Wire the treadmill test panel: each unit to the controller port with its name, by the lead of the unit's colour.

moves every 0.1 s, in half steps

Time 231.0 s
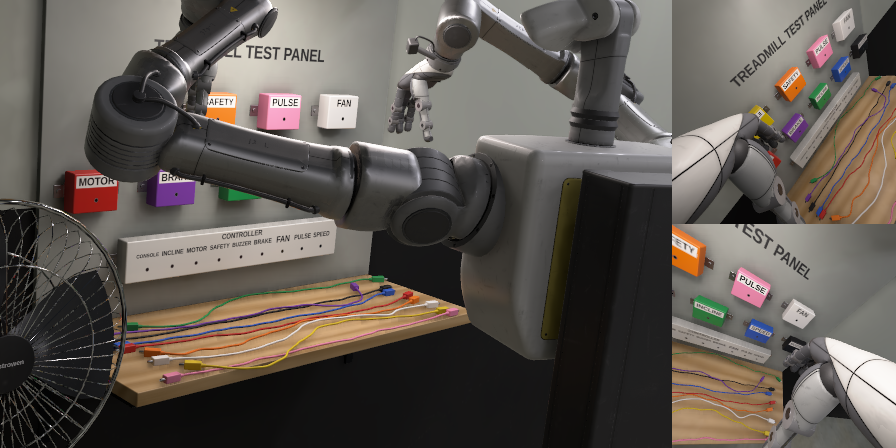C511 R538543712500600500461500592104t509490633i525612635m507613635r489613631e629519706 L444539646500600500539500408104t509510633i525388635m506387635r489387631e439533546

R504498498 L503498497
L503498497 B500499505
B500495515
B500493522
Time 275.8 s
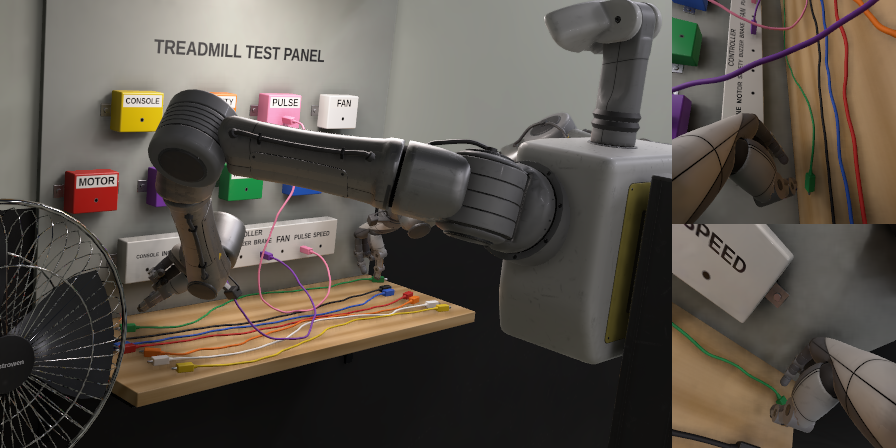C511 R531633788512599509442500582017t515528634i517574635m507547580r489543571e614545728 L426627669429571502498501400012t515469634i516429636m507453580r489456571e456537572

R503512497
R503506497t500501500
R504502496t501504500i500496500
R505500494
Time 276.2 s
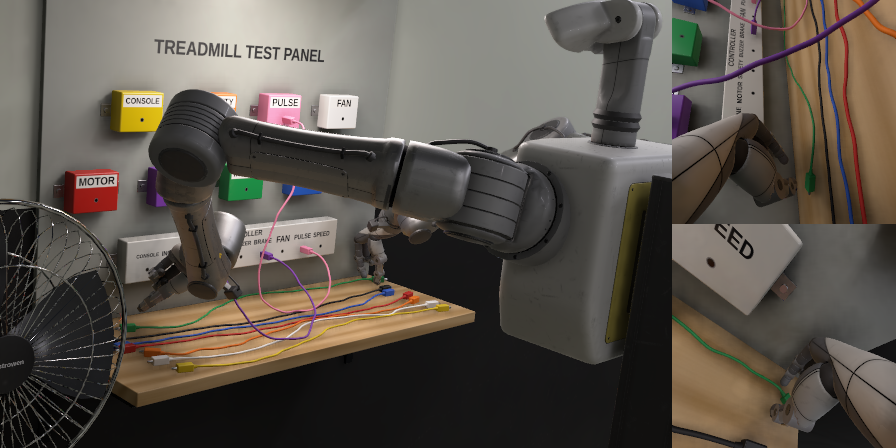C511 R532636787512599509442499582015t515529634i517574635m507547580r489543571e615546728 L426627669429571502498501400012t515469634i516429636m507453580r489456571e456537572

R508498491t501504500i500496500
R510498490
R510498490t501511497i501489497m500500498r500500498
R510498490t500500501i500498500m500500501r499500500
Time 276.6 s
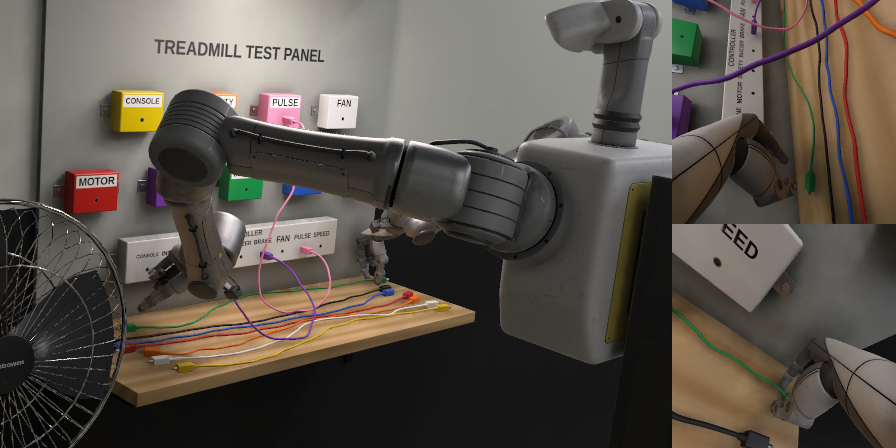C511 R533636786512599510442499582006t516535634i517567635m507547580r489543571e616546729 L426627669429571502498501400012t515469634i516429636m507453580r489456571e456537572

R510498490t500507498i500493498m500500499r500500499
R510496490t499495501i499504501m500500501r500500501
R507482493501502496500
R503468494507504490500e480474495
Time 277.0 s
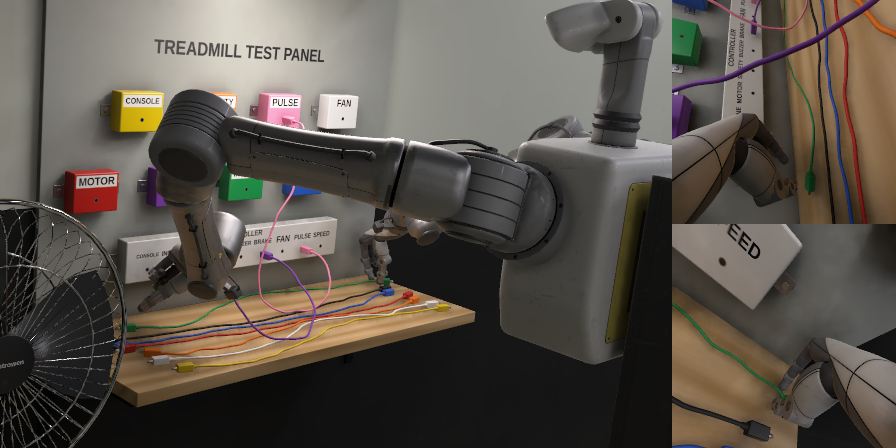C511 R535635785513599510443499582006t516535634i517567635m507547580r489543571e618545729 L426627669429571502498501400012t515469634i516429636m507453580r489456571e456537572

R500466492512506481500
R497472486516508471500
R497480480517510467500
R498484479519510466500
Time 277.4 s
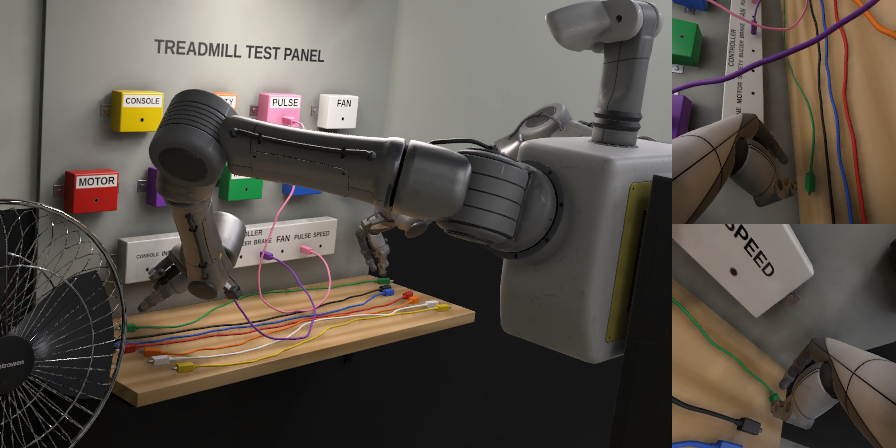C511 R535630783530593519447500585009t516533634i517568635m507547580r489543571e610540727 L426627669429571502498501400012t515469634i516429636m507453580r489456571e456537572

R499488477520510467500
R501492476520510467500
R502494474519510468500
R504498476516508471500e433516472
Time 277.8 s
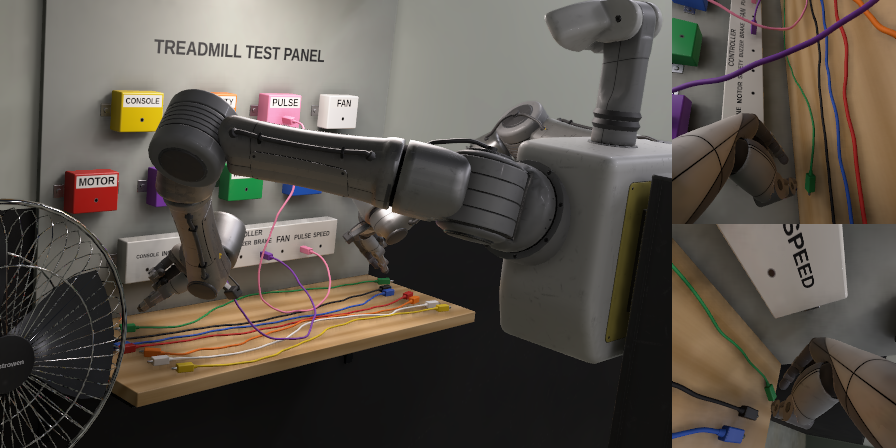C511 R536627779552581528454500589009t516533634i517568635m507547580r489543571e597540723 L426627669429571502498501400012t515469634i516429636m507453580r489456571e456537572

R502498480512506478500
R502496486509506484500
R504496490505504489500
hold
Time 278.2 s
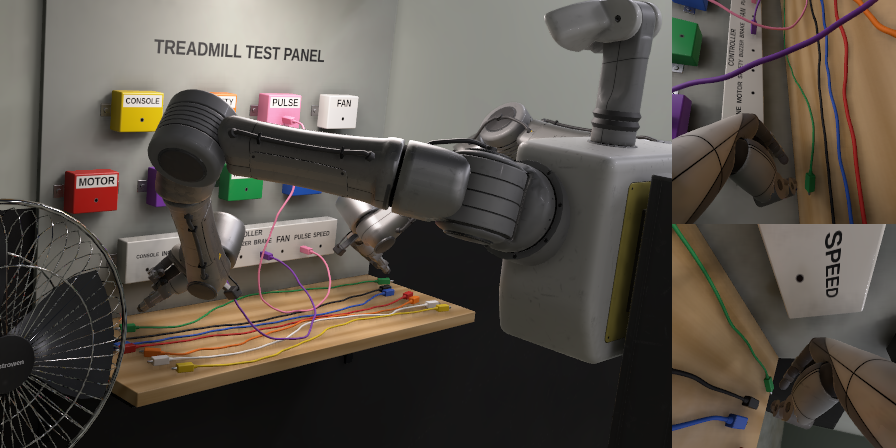C511 R536627776562572531457499590009t516533634i517568635m507547580r489543571e590541719 L426627669429571502498501400012t515469634i516429636m507453580r489456571e456537572

hold
hold
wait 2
R503500500
hold
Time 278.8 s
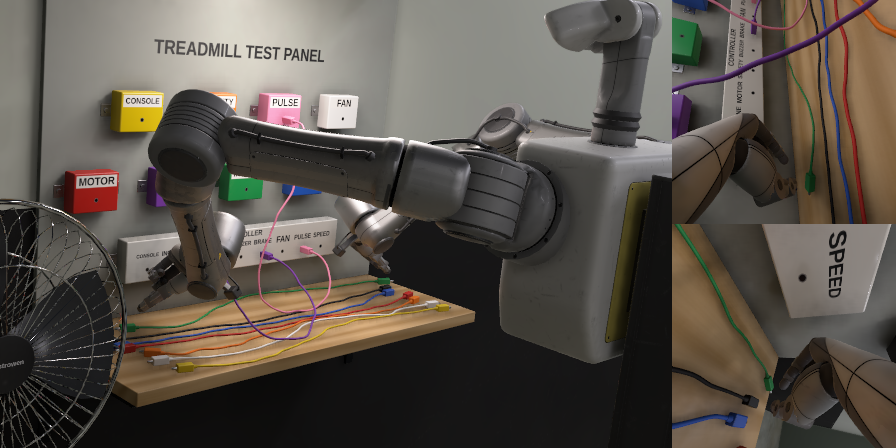C511 R536627776564571531457499590009t516533634i517568635m507547580r489543571e590541719 L426627669429571502498501400012t515469634i516429636m507453580r489456571e456537572

hold
hold
R503502511500498500500t500499500i500502500 L494504497500496500500
R506508525500496500500 L486512495500494500500
R507514534500494500500 L480518495500490500500
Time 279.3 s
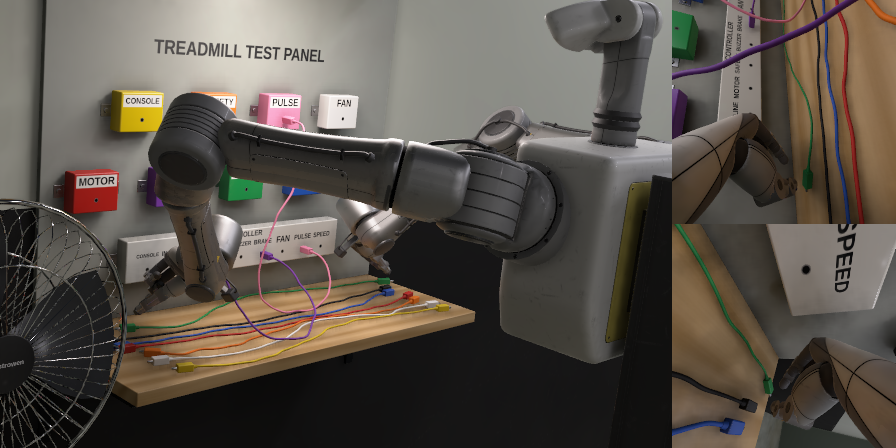C511 R537628778563571531456499590010t516532634i517569635m507547580r489543571e590543719 L424628668429571500500501400012t515469634i516429636m507453580r489456571e456538572

R507514537501492501500 L479520494501490501500
R508518532501494501500 L484524493501492501500
R508522527500496500500 L489524495500496500500
R506524517 L493522496
